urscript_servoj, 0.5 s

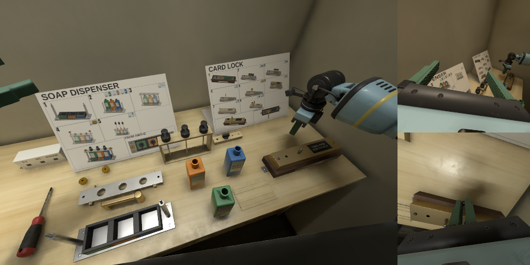R joints 92 57 -68 78 -103 90 -20, 553 -443 92, 0 0 -100, 63 -78 0, 8. L joints 43 51 18 133 -96 56 -9, 474 284 421, 76 -65 -7, -65 -75 -14, 110. Torso joints 424. Base. Head -7 48. Camera 183 -10 551, 66 -8 -74, -13 -99 0
servoj([1.6074, 0.9891, -1.1934, 1.3623, -1.7929, 1.5667, -0.3491]) # right
rq_move(237) # right
servoj([0.7567, 0.8880, 0.3086, 2.3180, -1.6821, 0.9840, -0.1513]) # left
rq_move(0) # left
set_torso([0.424])
set_base([0.000, 0.000, 0.0000])
set_head([-0.1254, 0.8396])

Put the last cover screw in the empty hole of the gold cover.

servoj([1.6072, 1.1779, -1.1790, 1.3009, -1.7241, 1.5556, -1.3247]) # right
rq_move(243) # right
servoj([0.7570, 0.8885, 0.3081, 2.3181, -1.6831, 0.9842, -0.1504]) # left
set_base([0.000, 0.000, 0.0002])
